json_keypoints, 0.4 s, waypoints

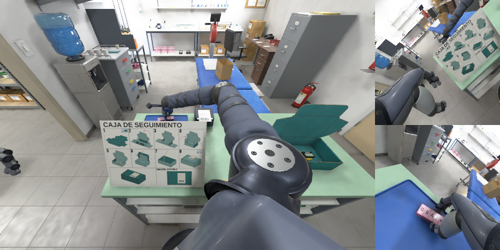R 649 -478 21, 4 5 -100, 78 -63 0, 25, tips 15 26 124, 23 66 125, 6 66 125, -10 41 63, -21 39 57. L 483 114 331, 0 0 -100, -50 86 0, 42, tips 15 -18 124, 24 -75 125, 7 -75 125, -10 -41 66, -21 -39 60. Base. Head -50 44. Camera 103 -63 604, 46 -55 -70, -77 -64 0
{"right": {"points": [644.3, -484.5, 140.7, 631.6, -464.2, 21.0, 666.5, -492.4, 21.0], "thumb": [15.0, 26.0, 124.1], "index": [23.4, 65.9, 125.2], "middle": [6.0, 65.9, 124.9], "ring": [-9.7, 40.6, 63.5], "little": [-21.1, 39.3, 57.4]}, "left": {"points": [482.3, 113.5, 450.7, 467.2, 140.2, 330.7, 498.2, 87.0, 330.7], "thumb": [15.1, -18.3, 124.2], "index": [23.7, -74.6, 125.4], "middle": [6.5, -75.3, 125.2], "ring": [-9.5, -40.7, 66.1], "little": [-20.9, -39.4, 59.6]}, "base": [0.0, 0.0, 0.000], "head": [-0.871, 0.769]}

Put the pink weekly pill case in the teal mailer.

{"right": {"points": [626.8, -489.3, 209.4, 618.9, -474.8, 89.6, 642.8, -492.7, 89.6], "thumb": [17.0, 46.3, 118.2], "index": [22.5, 55.0, 122.5], "middle": [5.7, 56.5, 121.7], "ring": [-9.7, 40.6, 59.2], "little": [-20.6, 40.3, 54.5]}, "left": {"points": [482.0, 113.5, 450.9, 466.9, 140.3, 330.9, 498.0, 86.8, 331.0], "thumb": [15.1, -18.0, 124.7], "index": [23.7, -74.5, 125.4], "middle": [6.5, -75.2, 125.9], "little": [-21.6, -39.4, 59.0]}, "base": [0.1, 0.0, 0.000], "head": [-0.870, 0.769]}
